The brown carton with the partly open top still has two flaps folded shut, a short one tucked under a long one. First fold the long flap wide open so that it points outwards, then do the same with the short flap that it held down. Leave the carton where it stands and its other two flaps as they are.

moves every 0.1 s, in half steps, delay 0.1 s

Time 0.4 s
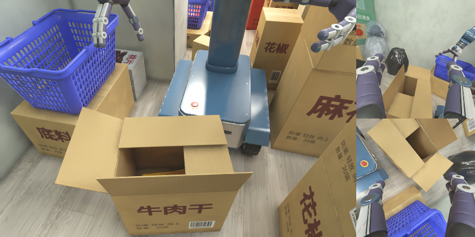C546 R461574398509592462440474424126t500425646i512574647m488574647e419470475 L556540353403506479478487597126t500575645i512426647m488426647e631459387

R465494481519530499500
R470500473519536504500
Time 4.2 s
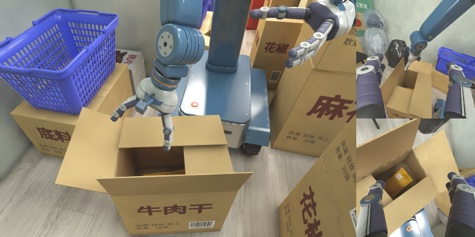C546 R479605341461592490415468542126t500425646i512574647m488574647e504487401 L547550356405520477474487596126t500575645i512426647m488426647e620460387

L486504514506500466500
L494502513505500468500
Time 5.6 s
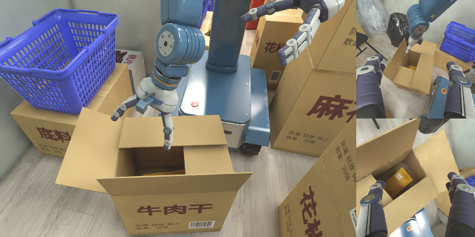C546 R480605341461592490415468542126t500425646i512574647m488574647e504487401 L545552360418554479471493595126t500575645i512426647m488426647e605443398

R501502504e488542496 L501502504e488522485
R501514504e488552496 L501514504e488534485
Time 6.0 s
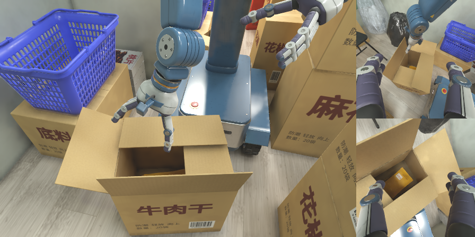C546 R480609341461592490415468542126t500425646i512574647m488574647e504491401 L546556360418554479471493595126t500575645i512426647m488426647e605446398

R501550502e487588494 L501552502e486568480
R501550504e487588494 L501550504e486566480
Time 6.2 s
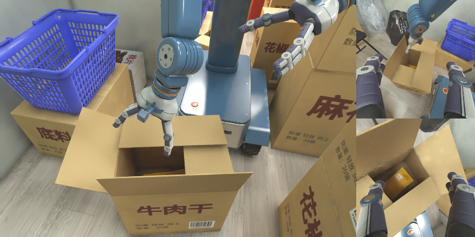C546 R479613341461592490415468542126t500425646i512574647m488574647e503493401 L545560360418554479471493595126t500575645i512426647m488426647e605449398

R501542504e490578495 L501542504e487560484
R501534504e490572495 L501536504e489554487
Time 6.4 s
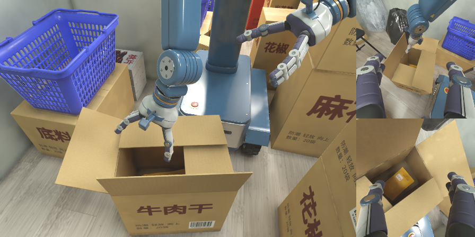C546 R479619341461592490415468542126t500425646i512574647m488574647e503499401 L545565360418554479471493595126t500575645i512426647m488426647e604455397

R502536506e490574495 L501536504e489556487
R501538504e490574495 L501538502e489556487
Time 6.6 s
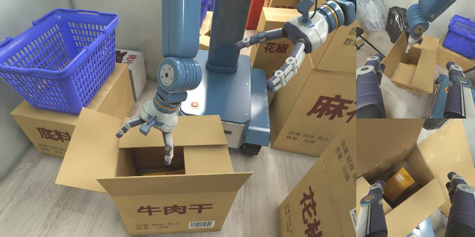C546 R480623341461592490415468542126t500425646i512574647m488574647e503503401 L546570360418554479471493595126t500575645i512426647m488426647e604459397

R501538504e490576495 L501540502e488558485
R500534504e490572495 L501538502e489556487
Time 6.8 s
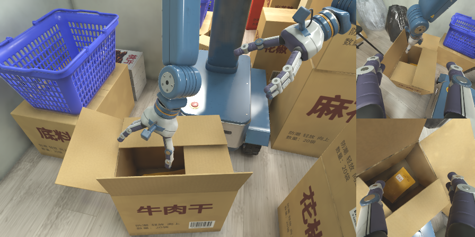C546 R480628341461592490415468542126t500425646i512574647m488574647e503510401 L546575360418554479471493595126t500575645i512426647m488426647e604466397

R500526504e490564497 L501528504e491550493
R501512504 L501512504e492534495
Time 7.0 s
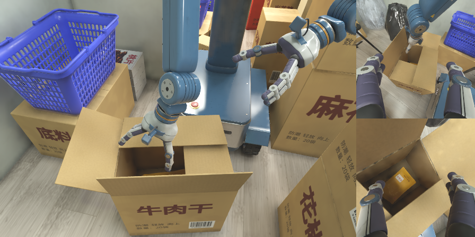C546 R479632341461592490415468542126t500425646i512574647m488574647e503514401 L546579360418554479471493595126t500575645i512426647m488426647e605469397

hold
hold
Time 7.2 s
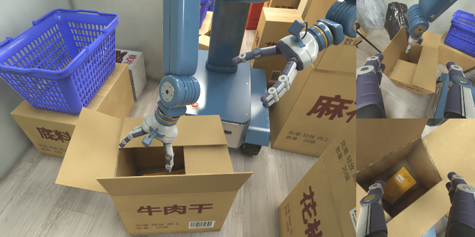C546 R480632341461592490415468542126t500425646i512574647m488574647e504514401 L546579360418554479471493595126t500575645i512426647m488426647e605470398

hold
hold
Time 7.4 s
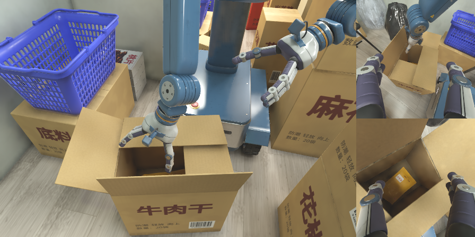C546 R480632341461592490415468542126t500425646i512574647m488574647e504514401 L546579360418554479471493595126t500575645i512426647m488426647e605470398

R500518496497504499500 L501500502
R500540489497510497500
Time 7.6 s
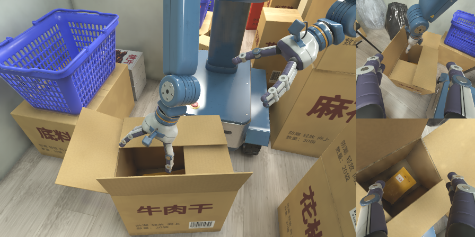C546 R480634340461592490415469543126t500425646i512574647m488574647e503516401 L546579360418554479471493595126t500575645i512426647m488426647e605470398

R497562493495516493500
R497574499493522492500
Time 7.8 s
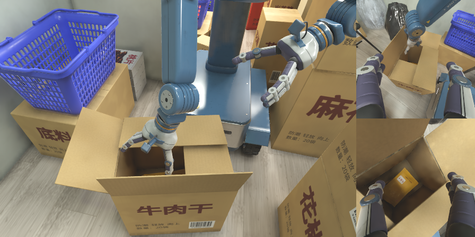C546 R479638339462592491417470547126t500425646i512574647m488574647e502520400 L546579360418554479471493595126t500575645i512426647m488426647e605470398

R494580507490528491500
R492576514490532491500
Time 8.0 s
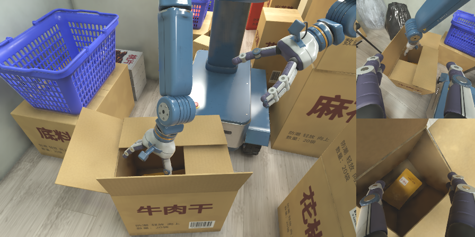C546 R479647339464593492421474555126t500425646i512574647m488574647e500529400 L546579360418554479471493595126t500575645i512426647m488426647e605470398

R490562519491532493500
R487542522492532495500
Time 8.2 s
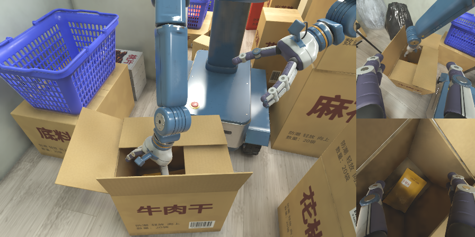C546 R478656340466594494428479566126t500425646i512574647m488574647e498538401 L546579360418554479471493595126t500575645i512426647m488426647e605470398

R486502518496528500500
R487466516498522505500
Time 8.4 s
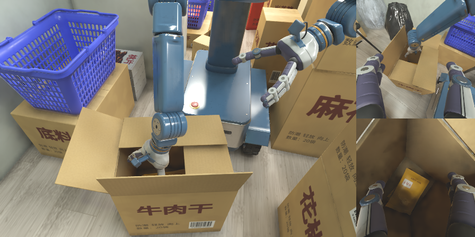C546 R476660341467594495436481574126t500425646i512574647m488574647e496544402 L546579360418554479471493595126t500575645i512426647m488426647e605470398

R491440514497516508500
R490424519495512508500
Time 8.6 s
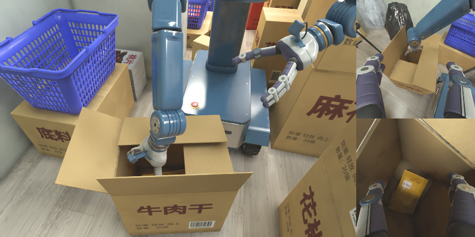C546 R475655342465594497442480579126t500425646i512574647m488573647e496541402 L546579360418554479471493595126t500575645i512426647m488426647e605470398

R489414528495510508500
R488412541495508508500
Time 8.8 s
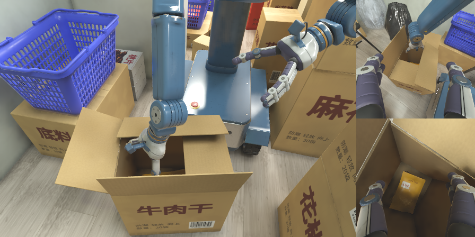C546 R473645345461592497447481582126t500425646i512574647m488573647e497526400 L546579360418554479471493595126t500575645i512426647m488426647e605470398

R487412556492508507500
R488418564491506505500
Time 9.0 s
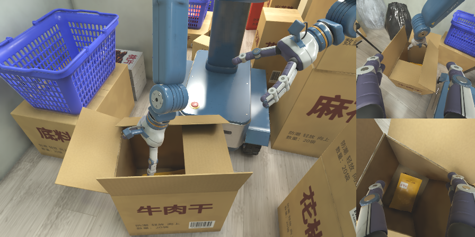C546 R472638349459591495449481584126t500425646i512574647m488573647e498520400 L546579360418554479471493595126t500575645i512426647m488426647e605470398

R490430573491504504500
R489444577491504504500
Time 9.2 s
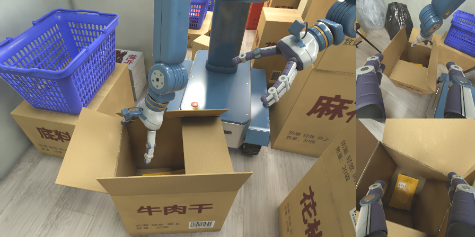C546 R471629356458590493451484585126t500425646i512574647m488573647e501507402 L546579360418554479471493595126t500575645i512426647m488426647e605470398

R488458586494506502500
R491474593498506501500
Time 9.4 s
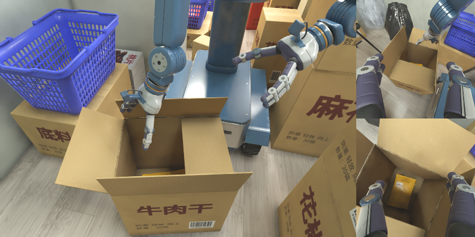C546 R470623364457590490452486587126t500425646i512574647m488573647e503498405 L546579360418554479471493595126t500575645i512426647m488426647e605470398

R491494593500504500500
R490510590504504499500
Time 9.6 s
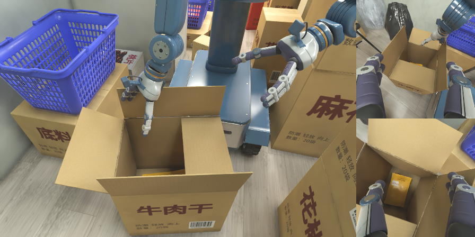C546 R469621376457590491454487588126t500425646i512574647m488573647e506491408 L546579360418554479471493595126t500575645i512426647m488426647e605470398

R491524587506504498500
R494536584506502498500
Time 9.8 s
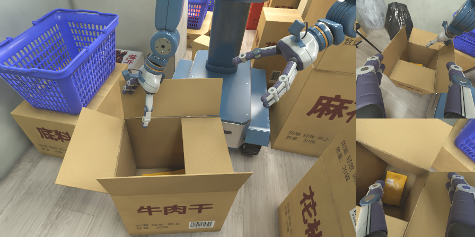C546 R468623383457590493455486588126t500425646i512574647m488573647e505491408 L546579360418554479471493595126t500575645i512426647m488426647e605470398

R497548576504500499500
R498556574502498499500
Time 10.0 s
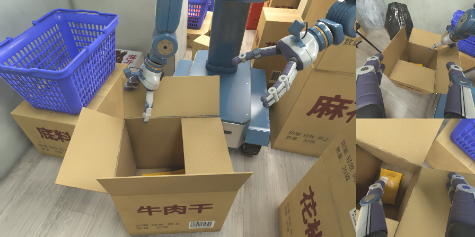C546 R468627391458591495455484588126t500425646i512574647m488573647e504493407 L546579360418554479471493595126t500575645i512426647m488426647e605470398

R500554560499496498500
R502550549497494497500
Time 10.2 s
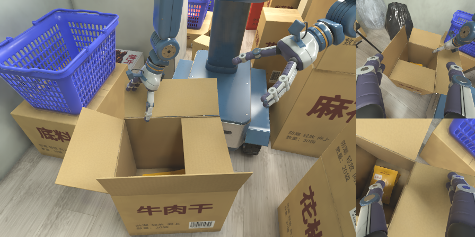C546 R467633398458591495454484587126t500425646i512574647m488573647e502498405 L546579360418554479471493595126t500575645i512426647m488426647e605470398

R503538535494490496500
R506524521492486495500
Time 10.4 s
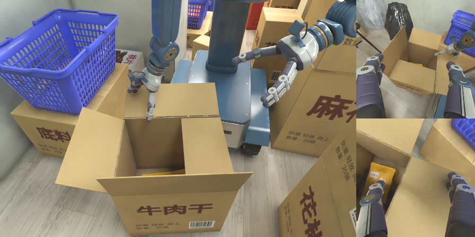C546 R468640403461592491450487586126t500425646i512574647m488574647e497505402 L546579360418554479471493595126t500575645i512426647m488426647e605470398

R510504509490484495500
R512486498490482495500
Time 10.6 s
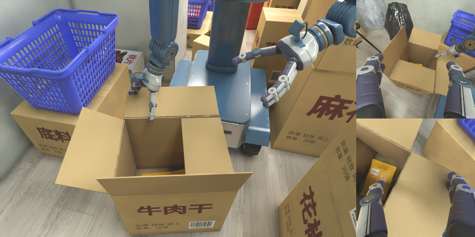C546 R468641403463592487446490584126t500425646i512574647m488574647e496506402 L546579360418554479471493595126t500575645i512426647m488426647e605470398

R515474488490480495500
R514472482492480495500
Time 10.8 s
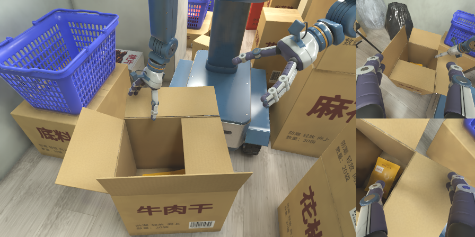C546 R470639402465592481440494580126t500425646i512574647m488574647e495506402 L546579360418554479471493595126t500575645i512426647m488426647e605470398

R516474475492478495500
R516478468492478495500
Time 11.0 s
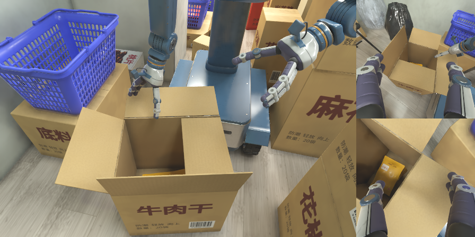C546 R471636400469592476434498575126t500425646i512574647m488574647e495503403 L546579360418554479471493595126t500575645i512426647m488426647e605470398

R517482461492478495500
R518486459492478495500
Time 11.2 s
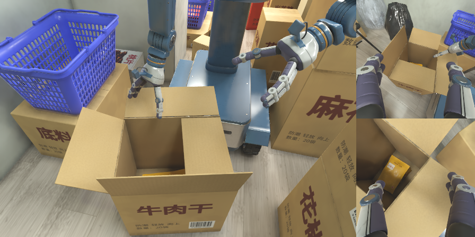C546 R474634394474592469427502568126t500425646i512574647m488574647e495500404 L546579360418554479471493595126t500575645i512426647m488426647e605470398

R519490456493478494500
R519492456493480494500
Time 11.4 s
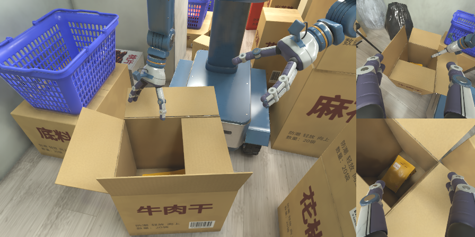C546 R475633390478591466422505563126t500425646i512574647m488574647e495499404 L546579360418554479471493595126t500575645i512426647m488426647e605470398

R518496459494482496500
R518498457494482496500
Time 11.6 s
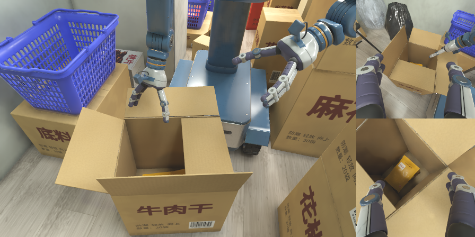C546 R477632385482591462418507557126t500425646i512574647m488574647e494498405 L546579360418554479471493595126t500575645i512426647m488426647e605470398

R516500459497482497500
R515500462497482497500
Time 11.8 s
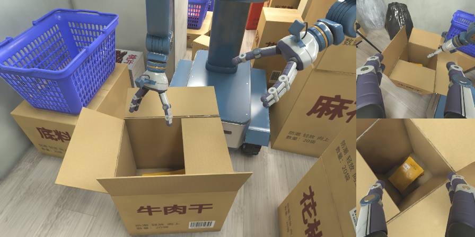C546 R479632380486590460415509551126t500425646i512574647m488574647e494498405 L546579360418554479471493595126t500575645i512426647m488426647e605470398

R514502465497484497500
R512504470497488499500
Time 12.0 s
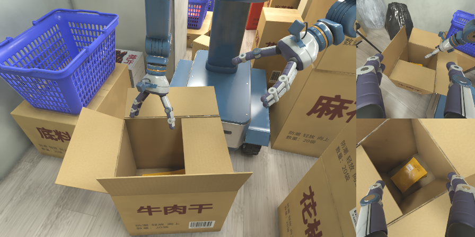C546 R481633376489590458411511545126t500425646i512574647m488574647e494498405 L546579360418554479471493595126t500575645i512426647m488426647e605470398

R510504477497490499500
R509504484499492498500
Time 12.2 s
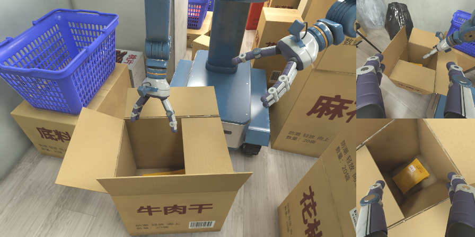C546 R482634372492590457409511540126t500425646i512574647m488574647e493500404 L546579360418554479471493595126t500575645i512426647m488426647e605470398

R503502492499496498500
hold
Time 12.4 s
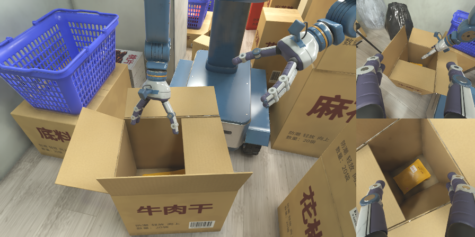C546 R483634371493590457409512539126t500425646i512574647m488574647e493500404 L546579360418554479471493595126t500575645i512426647m488426647e605470398

hold
hold
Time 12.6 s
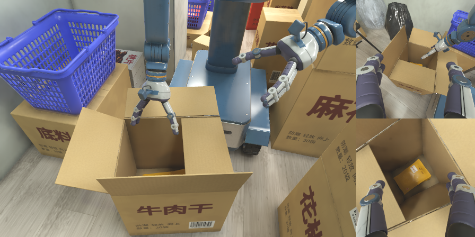C546 R483634371493590456409512539126t500425646i512574647m488574647e493500404 L546579360418554479471493595126t500575645i512426647m488426647e605470398

hold
hold
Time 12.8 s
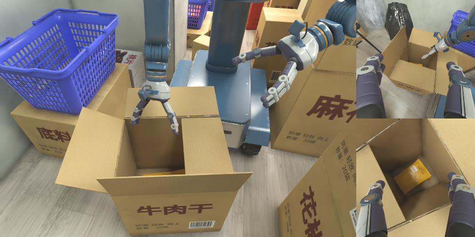C546 R483634371493590456409512539126t500425646i512574647m488574647e493500404 L546579360418554479471493595126t500575645i512426647m488426647e605470398

R503498503
R503496503
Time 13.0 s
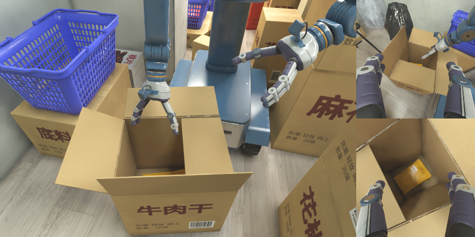C546 R483634371493590456409512539126t500425646i512574647m488574647e493500404 L546579360418554479471493595126t500575645i512426647m488426647e605470398

hold
hold
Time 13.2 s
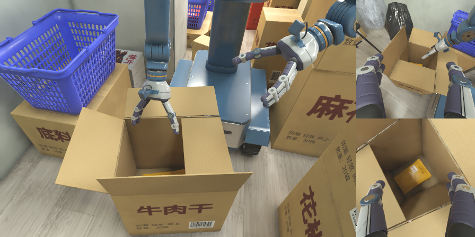C546 R483634371493590456409512539126t500425646i512574647m488574647e493500404 L546579360418554479471493595126t500575645i512426647m488426647e605470398

hold
R497520499500498500500
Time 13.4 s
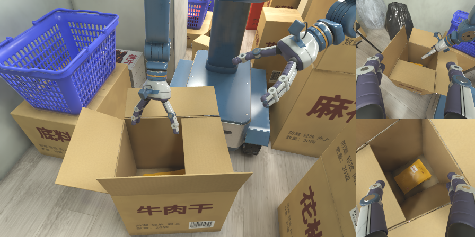C546 R483634371493590456409512539126t500425646i512574647m488574647e493500404 L546579360418554479471493595126t500575645i512426647m488426647e605470398

R496542495500496500500
R499564492502494499500
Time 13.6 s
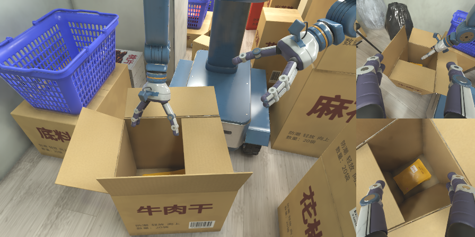C546 R483638370494590456408512537126t500425646i512574647m488574647e491504403 L546579360418554479471493595126t500575645i512426647m488426647e605470398

R503580492503490501500
R512588491501488502500
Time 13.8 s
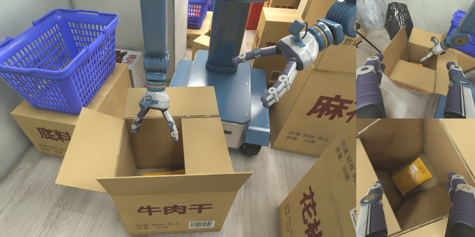C546 R483647369495590458407511534126t500425646i512574647m488574647e489513401 L546579360418554479471493595126t500575645i512426647m488426647e605470398

R521584492500486500500
R529572493498482501500
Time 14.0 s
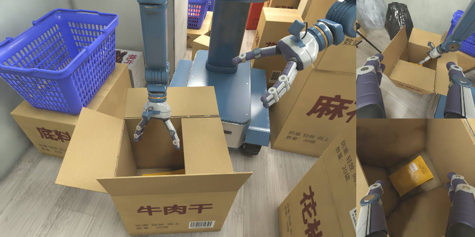C546 R484655368497590458406511531126t500425646i512574647m488574647e489518401 L546579360418554479471493595126t500575645i512426647m488426647e605470398

R534552493497482499500
R527510492494482496500
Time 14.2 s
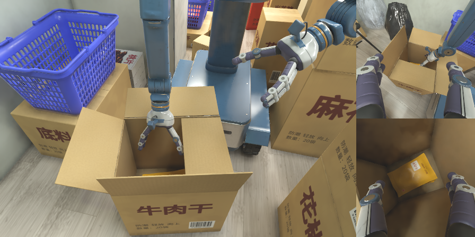C546 R488662367500590457404511524126t500425646i512574647m488574647e489526400 L546579360418554479471493595126t500575645i512426647m488426647e605470398

R517472489493482492500
R514440486492484490500
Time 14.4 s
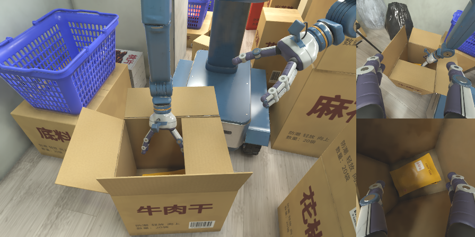C546 R490662366504589455402513517126t500425646i512574647m488574647e490529400 L546579360418554479471493595126t500575645i512426647m488426647e605470398

R516420485489484489500
R524410484489482487500
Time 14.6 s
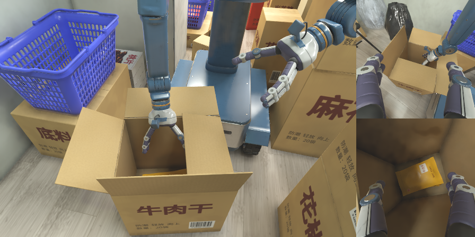C546 R492655364510588453402517511126t500425646i512574647m488574647e488524400 L546579360418554479471493595126t500575645i512426647m488426647e605470398

R534412487489480487500
R548420486489478487500
